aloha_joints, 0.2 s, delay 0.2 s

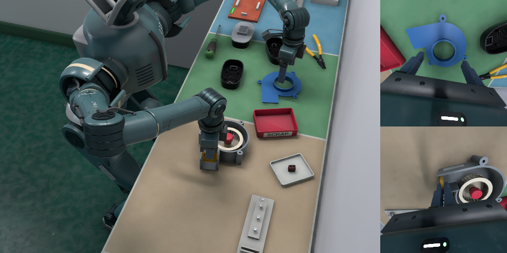R joints 126 40 -123 118 -69 72 47, 388 -161 72, 0 0 -100, -33 94 0, 4. L joints 105 52 -101 97 -81 90 -138, 480 270 75, 0 0 -100, 3 100 0, 92. Torso joints 256. Base. Camera 685 -856 1062, -30 58 -76, 90 44 -2
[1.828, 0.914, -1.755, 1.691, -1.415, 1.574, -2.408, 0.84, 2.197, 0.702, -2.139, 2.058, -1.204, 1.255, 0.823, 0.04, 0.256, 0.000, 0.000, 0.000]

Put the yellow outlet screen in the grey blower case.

[1.828, 0.914, -1.755, 1.691, -1.415, 1.574, -2.408, 0.84, 2.147, 0.696, -2.166, 2.070, -1.265, 1.206, 0.847, 0.04, 0.256, 0.000, 0.000, 0.000]
